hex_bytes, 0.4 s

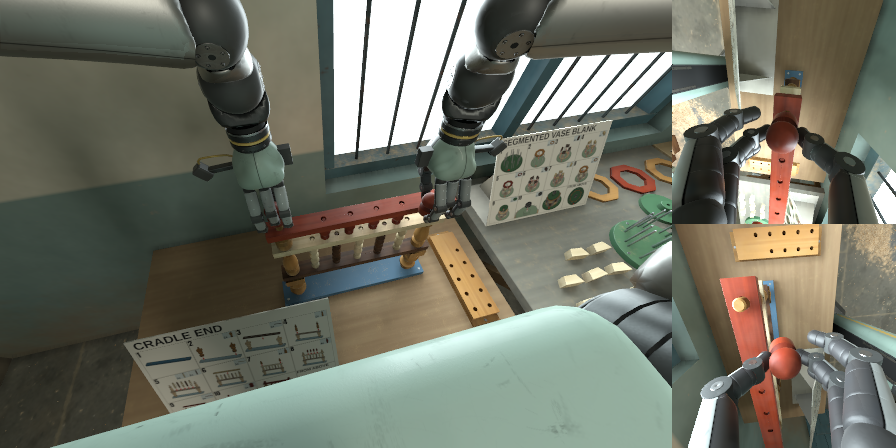R 191 400 335, 1 100 -7, 24 -7 -97, 22, tips 0 -21 144, 23 35 147, 0 19 149, -23 35 147. L -120 392 306, 4 99 -9, -24 10 97, 22, tips 0 20 145, 23 -35 146, 0 -20 149, -23 -35 146. Base. Head -14 55. Camera 1548, 0 82 57, 100 0 0

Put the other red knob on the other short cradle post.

AB362A6A37ED804801F14800800800800800800800800800800800800800800800800800800F01800800800800800800800800800800800800800800800800800
